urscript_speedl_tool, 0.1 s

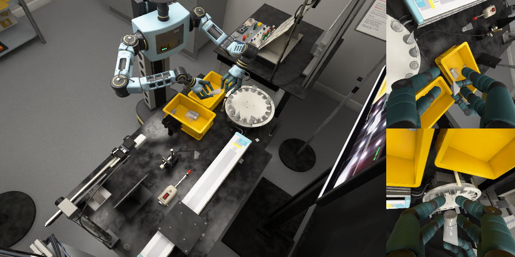R 152 1124 939, 74 67 5, 12 -20 97, 14, tips 18 -15 131, 19 15 131, -19 16 131, -19 -17 131. L 242 1046 909, -38 83 -40, -80 -51 -31, 33, tips 19 25 131, 19 -25 131, -19 -25 131, -19 24 131. Base. Camera 2110, 5 85 53, 100 -5 0

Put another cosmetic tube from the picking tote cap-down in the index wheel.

speedl(in_tool([-0.009, 0.004, 0.005, -0.04, -0.06, 0.00]), a=5) # right
rq_move(222) # right
set_thumb([0.000, 0.000, 0.000]) # right
set_index([0.000, 0.000, 0.000]) # right
set_middle([0.000, 0.000, 0.000]) # right
set_ring([0.000, 0.000, 0.000]) # right
speedl(in_tool([-0.009, -0.001, 0.001, 0.00, 0.00, 0.00]), a=5) # left
rq_move(179) # left
set_thumb([0.000, 0.000, 0.000]) # left
set_index([0.000, 0.000, 0.000]) # left
set_middle([0.000, 0.000, 0.000]) # left
set_ring([0.000, 0.000, 0.000]) # left
set_base([0.000, 0.000, 0.00])
